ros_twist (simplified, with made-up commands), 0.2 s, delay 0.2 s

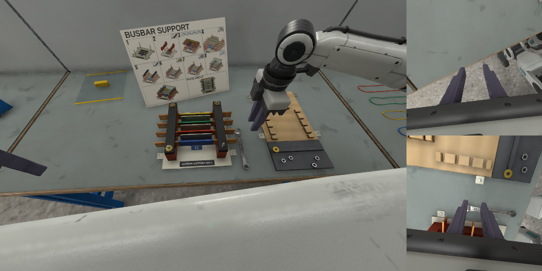R 408 -224 73, 1 0 -100, -100 9 -1, 30. L 310 390 140, 0 0 -100, -39 -92 0, 41. Base. Camera 138 -9 468, 52 -7 -85, -14 -99 0

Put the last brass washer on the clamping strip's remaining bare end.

right_twist: {linear: {x: -0.152, y: -0.139, z: -0.065}, angular: {x: 0.00, y: 0.00, z: 0.00}}
right_gripper: {position: 0.030}
left_twist: {linear: {x: 0.000, y: 0.000, z: 0.000}, angular: {x: 0.00, y: 0.00, z: 0.00}}
left_gripper: {position: 0.041}
cmd_vel: {linear: {x: 0.000, y: 0.000}, angular: {z: 0.00}}
